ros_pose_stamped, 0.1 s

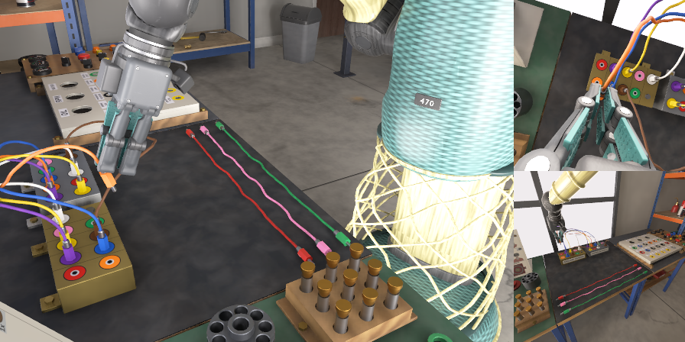R 890 -161 223, 36 -13 -92, -35 -94 -1, 8. Base. Camera 1173 352 531, -64 -57 -51, -67 75 0
pose: {position: {x: 0.8899, y: -0.1613, z: 0.2227}, orientation: {x: 0.964, y: -0.176, z: 0.195, w: 0.033}}
gripper: {position: 0.0080}
base: {forward: 0.0000, left: 0.0000, turn_left: 0.000}

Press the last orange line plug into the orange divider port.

pose: {position: {x: 0.8985, y: -0.1629, z: 0.2095}, orientation: {x: 0.946, y: -0.169, z: 0.273, w: 0.047}}
gripper: {position: 0.0003}
base: {forward: -0.0001, left: 0.0000, turn_left: 0.000}
